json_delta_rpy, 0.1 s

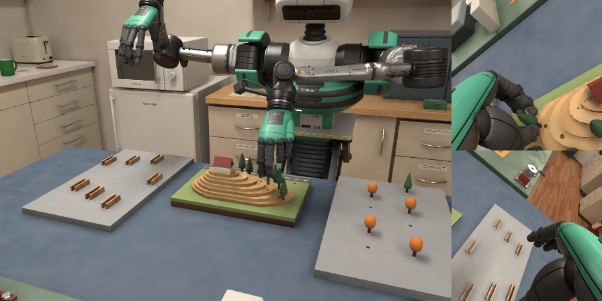R 431 -392 323, 0 -1 -100, 100 0 0, 96, tips 15 -12 123, 21 106 124, 4 106 125, -13 107 122, -28 104 102. L 568 -12 100, 0 0 -100, -100 -9 0, 9, tips 15 -34 123, 23 -58 125, 6 -59 125, -10 -42 56, -22 -41 51. Base. Camera 1365 198 453, -87 -34 -35, -36 93 -2

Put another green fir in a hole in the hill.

{"left": {"position": {"x": -0.1, "y": 0.6, "z": -1.3}, "grip": 0.00}}
